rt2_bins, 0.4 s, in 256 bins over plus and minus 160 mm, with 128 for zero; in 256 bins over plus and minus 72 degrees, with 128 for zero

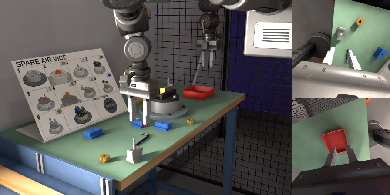R 437 -342 161, 0 0 -100, -99 12 0, 32. L 368 386 115, 1 0 -100, 100 -9 1, 40. Base. Camera -113 1111 427, 51 -81 -27, -85 -53 -2

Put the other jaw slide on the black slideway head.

0 128 128 128 128 128 128 181 123 153 115 128 128 128 161 128 128 128
